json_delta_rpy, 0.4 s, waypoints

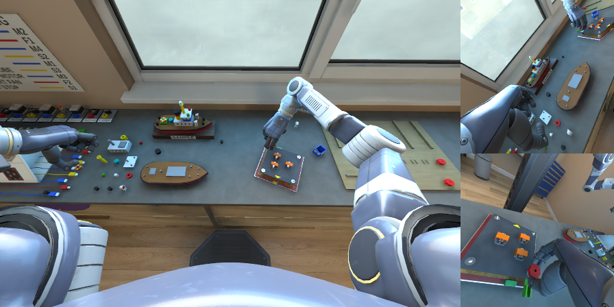R 514 -186 62, 0 0 -100, -75 66 0, 23, tips 15 26 125, 23 63 125, 6 63 126, -10 43 56, -22 42 51. L 344 420 232, 0 -1 -100, -88 48 0, 21, tips 17 -22 107, 17 -72 108, 6 -43 74, -10 -40 66, -21 -39 60. Base. Head 0 57. Camera 103 1 631, 54 0 -84, 0 -100 0

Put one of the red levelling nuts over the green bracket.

{"right": {"position": {"x": 0.5, "y": 0.1, "z": -6.8}, "grip": 0.09, "thumb": {"thumb_x": 0.6, "thumb_y": 11.2, "thumb_z": -2.3}, "index": {"index_x": -0.8, "index_y": -4.7, "index_z": -1.2}, "middle": {"middle_x": 0.0, "middle_y": -6.7, "middle_z": -2.3}, "ring": {"ring_x": -0.5, "ring_y": -0.4, "ring_z": -0.4}, "little": {"little_x": 0.7, "little_y": -0.8, "little_z": 0.5}}, "left": {"position": {"x": 0.0, "y": -0.7, "z": 0.3}, "rotation": {"roll": -0.2, "pitch": 0.0, "yaw": 0.1}, "grip": 0.22, "thumb": {"thumb_x": 0.3, "thumb_y": -0.3, "thumb_z": 0.1}, "index": {"index_x": 0.0, "index_y": -0.1, "index_z": 0.1}, "middle": {"middle_x": 0.0, "middle_y": 0.3, "middle_z": 0.5}, "ring": {"ring_x": 0.0, "ring_y": -0.3, "ring_z": 0.5}, "little": {"little_x": 0.5, "little_y": -0.2, "little_z": -1.4}}, "base": {"forward": 0.1, "left": 0.7, "turn_left": 0.0}}
